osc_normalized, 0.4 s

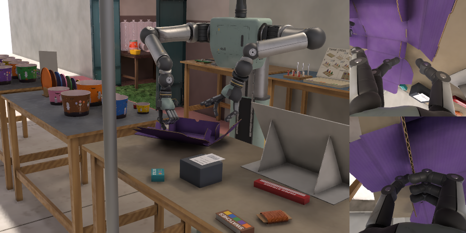R 575 -119 45, 15 8 -99, -2 100 8, 0, tips 0 0 145, 23 11 108, 0 12 108, -23 11 108. L 558 198 152, 21 -31 -93, -11 94 -33, 35, tips 0 27 145, 23 -95 135, 0 -25 146, -23 -103 129. Base. Camera 2152 1114 625, -78 -58 -25, -60 80 1

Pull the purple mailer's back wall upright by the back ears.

[0.006, -0.051, 0.038, -0.123, -0.283, -0.159, 0.99, 0.000, 0.000, 0.000, 0.000, 0.000, 0.000, 0.000, 0.000, 0.000, 0.000, 0.000, 0.000, 0.173, -0.291, -0.243, 0.351, 0.110, 0.098, 0.44, 0.000, 0.000, 0.000, 0.000, 0.000, 0.000, 0.000, 0.000, 0.000, 0.000, 0.000, 0.000, 0.000, 0.000, 0.000]
